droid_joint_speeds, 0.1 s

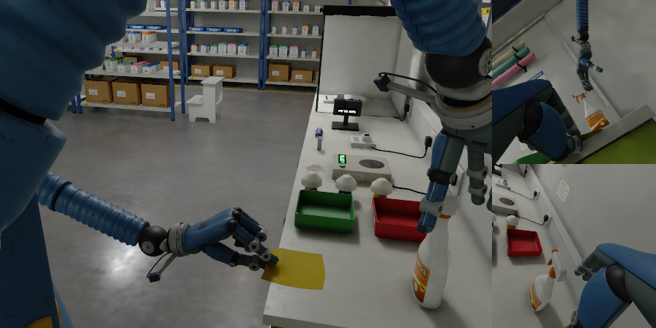R joints 143 -1 0 94 1 -11 0, 802 -251 278, 0 0 -100, 100 0 0, 154, tips 26 -17 196, 37 167 199, 7 168 200, -22 168 194. L joints 22 48 118 98 -129 31 -7, 642 101 19, 65 -62 -44, -32 31 -90, 0, tips 26 -60 199, 31 -84 200, 11 -69 108, -18 -66 96. Torso joints 281. Camera 103 -598 626, 52 77 -37, 83 -55 2

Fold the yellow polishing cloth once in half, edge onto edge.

[0.00, 0.00, 0.00, 0.00, 0.00, 0.00, 0.00, 0.00, 0.000, 0.000, 0.000, 0.000, 0.000, 0.000, 0.000, 0.000, 0.000, 0.000, 0.000, 0.000, -0.37, -0.15, 0.88, 0.41, 0.64, -1.34, -0.73, 1.00, 0.000, 0.000, 0.000, 0.000, 0.000, 0.000, 0.000, -0.006, -0.012, 0.000, -0.004, -0.012, 0.000]
